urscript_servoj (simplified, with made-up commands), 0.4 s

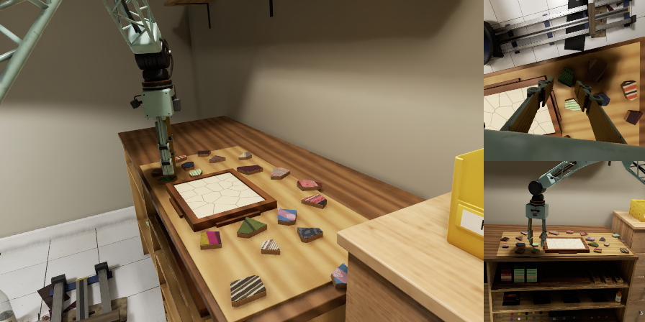R joints -65 52 73 0 55 -94, 425 863 876, 0 0 -100, 35 94 0, 60. Torso joints 57. Base. Camera 229 -177 1230, 38 86 -33, 90 -42 -7
servoj([-1.1416, 0.9076, 1.2792, 0.0000, 0.9553, -1.6434])
rq_move(168)
set_torso([0.057])
set_base([0.000, 0.000, 0.0000])

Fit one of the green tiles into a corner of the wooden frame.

servoj([-1.1416, 0.9021, 1.2768, 0.0001, 0.9626, -1.6434])
set_torso([0.035])
